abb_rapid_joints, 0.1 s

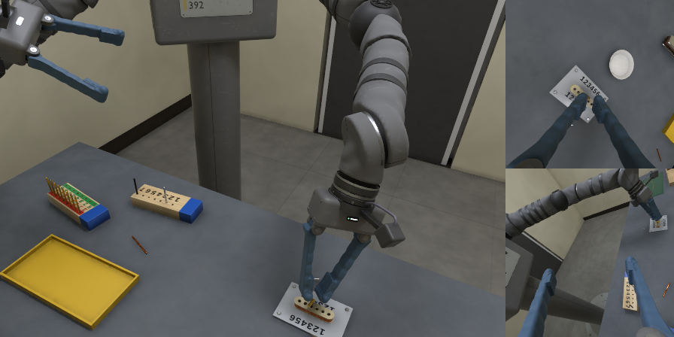R joints 13 56 8 118 -89 102 -55, 395 -238 315, 3 90 -43, 89 -22 -40, 124. L joints 77 8 -90 39 -105 70 3, 742 42 54, 20 -31 -93, -12 -95 29, 11. Camera 1090 -145 548, -80 19 -57, 23 97 1
T_ROB_R: MoveAbsJ [12.8,56.5,7.9,118.5,-88.9,102.3,-54.7], vmax, fine, tool0;
T_ROB_R: g_MoveTo 124.0;
T_ROB_L: MoveAbsJ [77.1,8.3,-90.2,39.1,-104.8,69.7,2.9], vmax, fine, tool0;
T_ROB_L: g_MoveTo 11.0;

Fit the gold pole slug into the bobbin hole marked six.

T_ROB_R: MoveAbsJ [12.9,56.5,7.8,118.5,-88.9,102.3,-54.7], vmax, fine, tool0;
T_ROB_L: MoveAbsJ [72.5,14.7,-82.6,44.4,-97.6,63.3,-14.1], vmax, fine, tool0;
